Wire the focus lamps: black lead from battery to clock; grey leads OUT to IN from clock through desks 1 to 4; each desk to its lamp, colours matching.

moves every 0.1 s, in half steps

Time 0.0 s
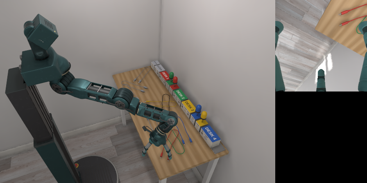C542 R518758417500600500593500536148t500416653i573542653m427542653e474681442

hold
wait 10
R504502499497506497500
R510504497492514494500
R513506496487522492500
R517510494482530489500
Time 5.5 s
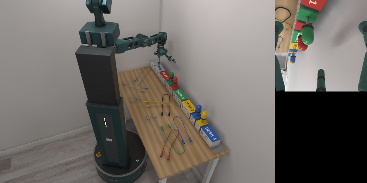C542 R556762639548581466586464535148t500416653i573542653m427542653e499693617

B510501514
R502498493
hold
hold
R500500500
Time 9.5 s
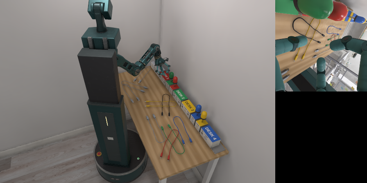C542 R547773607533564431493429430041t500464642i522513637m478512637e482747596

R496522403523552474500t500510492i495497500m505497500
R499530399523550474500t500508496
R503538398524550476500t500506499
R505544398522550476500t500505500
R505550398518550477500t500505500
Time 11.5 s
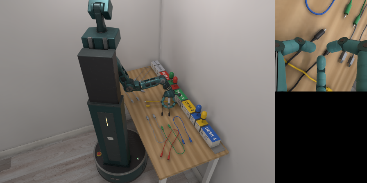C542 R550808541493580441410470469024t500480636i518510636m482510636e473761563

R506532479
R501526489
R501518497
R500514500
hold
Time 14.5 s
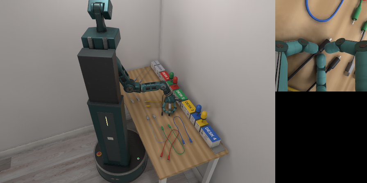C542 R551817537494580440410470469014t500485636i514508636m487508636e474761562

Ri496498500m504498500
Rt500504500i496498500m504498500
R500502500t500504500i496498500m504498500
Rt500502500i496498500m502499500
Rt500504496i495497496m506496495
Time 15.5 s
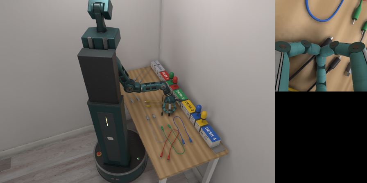C542 R551817537494580440410470469001t500490636i505503632m491505636e474761562

R500496500t500513491i488493491
R500490500t500514490i487493490m518489484
R499482504t500514489i487492489m519489483
R495474512t500515488i486492487m520489481
R494466521t500516488i485491487m521488481
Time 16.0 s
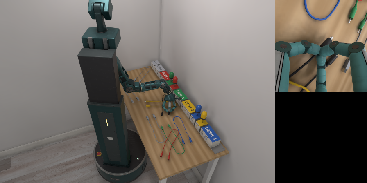C542 R551814538494580440410470469001t500490637i505503633m491505637e473761562

R492464526t500516487i485491486m521488480
R492466526
R493472523t500517486i484491485m522487479
R496484514
R497494505
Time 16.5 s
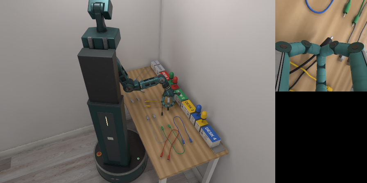C542 R549806544494580440410470469000t500490637i505503634m491505638e472761564

hold
hold
hold
hold
hold
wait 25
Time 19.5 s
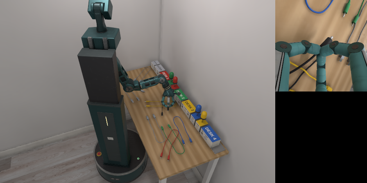C542 R549806543494580440410470469000t500490637i505503634m491505638e472761564

R497482505496500499500m522487478
R493460511493498498500
R487438519489498497500
R483422525486498496500
R477404533484496495500t500518485i483490483m523487476
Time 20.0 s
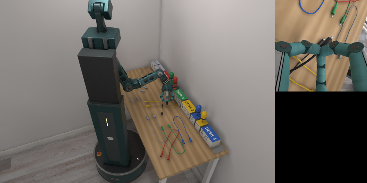C542 R547792547497575433409470470000t500490637i505503634m491505638e471762566

R471390541483496493500t500520483i480489480m525485473
R467386547484494490500t500522480i478488476m527484469
R464384550486492490500i478487475m528484468
R461386548488490489500t500523479m528484467
R460386551489486487500
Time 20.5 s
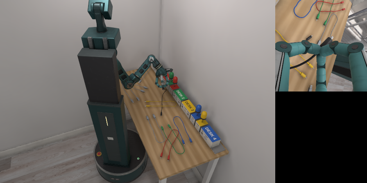C542 R538762559510566425409475466000t500490637i505503634m491505638e470761573

R460386553489482487500
R463386554491480486500
R465388555493476485500
R472394557495472485500
R482408556495470485500
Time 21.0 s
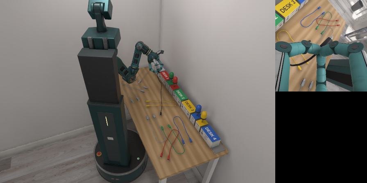C542 R530734574536558427416486448000t500490637i505503634m491505638e472757585

R496426552496470489500
R505450542496474493500
R513468534496480495500t500520483i480489480m525485473
R511484520497488497500t500517486i484491484m522487478
R504494507499496498500
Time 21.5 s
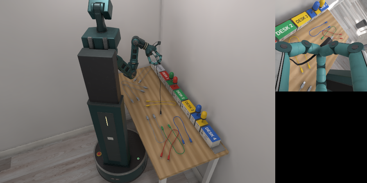C542 R531724583551554433426488434000t500490637i505503634m491505638e474753594

Ri483490484
hold
hold
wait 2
B500500501
B498500509
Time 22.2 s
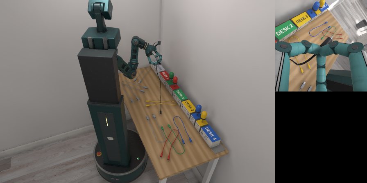C542 R531724583551554433426489434000t500490637i505503634m491505638e474753594

B494500523
B489500540
R497498499 B485499553
R497498499 B482499564
B480499571
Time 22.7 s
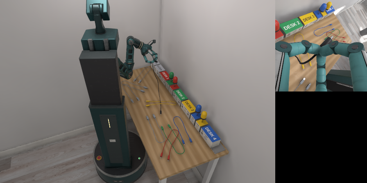C542 R523724590560554441436489424000t500490637i505503634m491505638e465753593

B479499575
R501500502 B479499576
B480499573
R500500500 B482499566
B485499556
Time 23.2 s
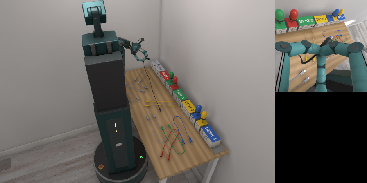C542 R507724600574554459458489410000t500490637i505503634m491505638e450753587

B489499543
B492499528
R503500501 B497500513
B506500502
B521500498
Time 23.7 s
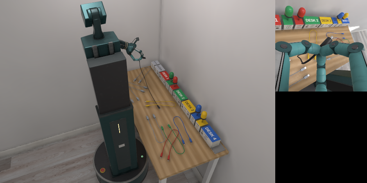C542 R501723603577554466467489406000t500490637i505503634m491505638e445753585

B537499498
B550499498
B557500499
B559500501
B556500500
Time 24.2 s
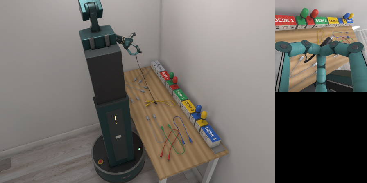C542 R493724627577554466466488407000t500490637i505503634m491505638e437753609

B547500499
B534500499
B518500500
hold
hold
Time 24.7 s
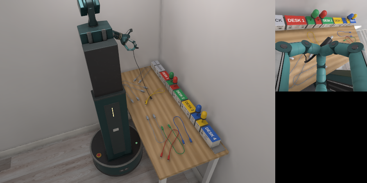C542 R487724642577554465466488407000t500490637i505503634m491505638e432753623

hold
hold
hold
hold
hold
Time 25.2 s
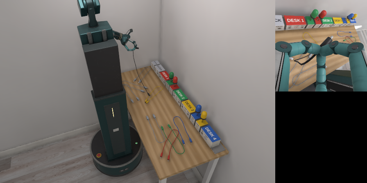C542 R488724641577554466466488407000t500490637i505503634m491505638e432753623

hold
hold
hold
hold
R504496518499492498500
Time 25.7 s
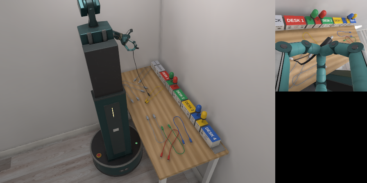C542 R488724641577554466466489407000t500490637i505503634m491505638e432753623

R509492535499482496500
R517498553497472497500
R523512566495464497500
R528536575494458500500t500519485i482490482m524486476
R531560576492456502500t500520482i480488478m526485472
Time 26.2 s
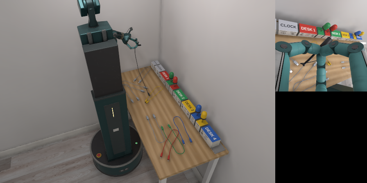C542 R493726655584551485491485401000t500490637i505503634m491505638e434754621

R530586568490456508500t500522480i478487475m528484468
R525604559489456510500t500523478i477487473m528484466
R520618550489460510500t500523479
R517624545489462510500
R514630542487466511500
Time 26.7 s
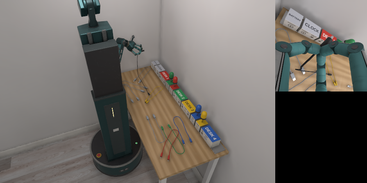C542 R499753671581557509528476407000t500490637i505503634m491505638e435760607

R512632538487468511500
R512632536487470511500
R513630534487472511500i477487474
R517628532487476513500
R518622530487478513500
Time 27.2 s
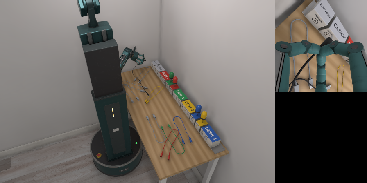C542 R502783680573566520550469419000t500490638i505503634m491505638e436762602

R519608525487480511500
R518590522490484508500
R516566516494488506500
R512544511495490504500
R508522504
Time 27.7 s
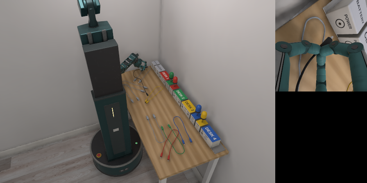C542 R506808687564573523564466431000t500490638i505503634m491505638e442758607

Rt500521482i480488479m526485472
Rt500518485i483490483m523487477
hold
hold
hold
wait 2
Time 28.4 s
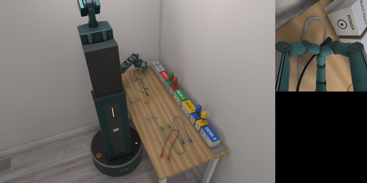C542 R507809687564573524564466431000t500490638i505503635m491505638e442758608

hold
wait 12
R514500506498502507500
R530502514495504510500
R542500518497504509500t500519484i482489481m524486475
R541502516t500518485i483490483m523487477
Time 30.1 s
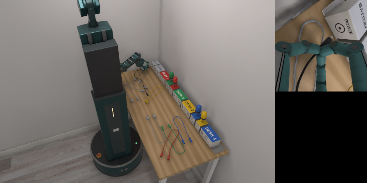C542 R510809688561577522565468431000t500490638i505503635m491505638e448754612

R534500514
R522500510498500501500
R517498507t500519484i482489481m524486475
R514500506t500518485i483490483m523487477
hold
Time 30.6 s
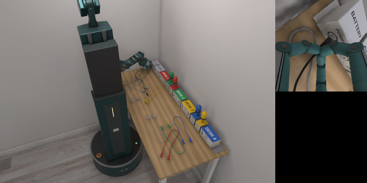C542 R518810691559578521565469431000t500490638i505503635m491505638e453750617

Rt500519484i482489481m524486475
Rt500521482i480488478m526485472
Rt500523480i478487475m528484468
Rt500523478i477487473m529483466
hold
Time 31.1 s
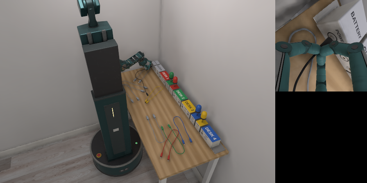C542 R518810691559578521565469431000t500490638i505503635m491505638e453750617

hold
hold
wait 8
R510496505
R517494507
R522494510
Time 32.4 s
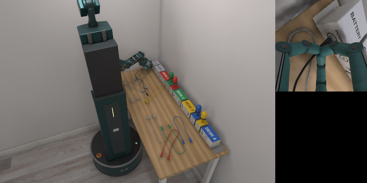C542 R518810691559578521566469431000t500490638i505503634m491505638e454749617

R527492512
R532490513
R534490514
hold
Ri477487474
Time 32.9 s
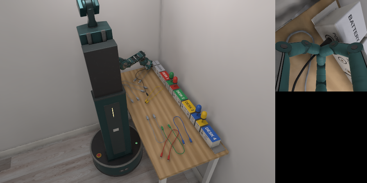C542 R520809692558579521566470431000t500490638i504502634m491505638e456747619

R520492510
R513496506
R505498503
R500500500
R498502501
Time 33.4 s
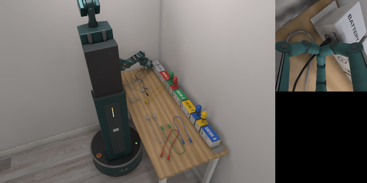C542 R519809692559578521565469431000t500490638i504502634m491505638e455748618

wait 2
R498502501t500521481i479488477m527485470
Rt500512489i489494489m516491483
Rt500500497i503502499m502499495
Rt500495499i509505502m496502498
Rt500494499m495503498
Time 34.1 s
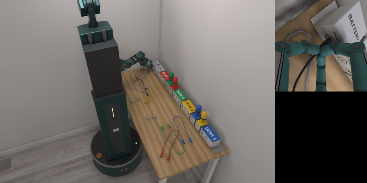C542 R519810692559578521565469431003t500489636i507504634m491505636e454749618

Rm495503500
R500498500t500498500m497501500
hold
R500496500t500495500i505503500m496502500
R498492501i505503500
